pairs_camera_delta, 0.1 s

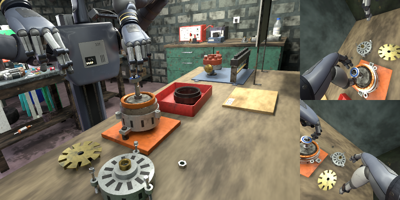R -225 -75 439, 10 92 37, 80 15 -58, 94, tips 15 -8 124, 23 101 125, 6 101 125, -10 40 66, -21 39 60. L -49 -93 581, 9 92 37, -31 -33 89, 35, tips 15 -21 124, 24 -72 126, 6 -71 126, -10 -41 66, -21 -38 59. Camera 345, -9 -92 -37

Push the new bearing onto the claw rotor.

R: position x=+0 y=+0 z=+0 grip=+1 thumb thumb_x=+0 thumb_y=+0 thumb_z=+0 index index_x=+0 index_y=+1 index_z=+0 middle middle_x=+0 middle_y=+0 middle_z=+0 ring ring_x=+0 ring_y=+0 ring_z=-1 little little_x=+1 little_y=+0 little_z=-1 | L: position x=+0 y=+0 z=+0 grip=-15 thumb thumb_x=+0 thumb_y=-9 thumb_z=+0 index index_x=+0 index_y=+6 index_z=+0 middle middle_x=+0 middle_y=+6 middle_z=+0 little little_x=+1 little_y=+0 little_z=+0
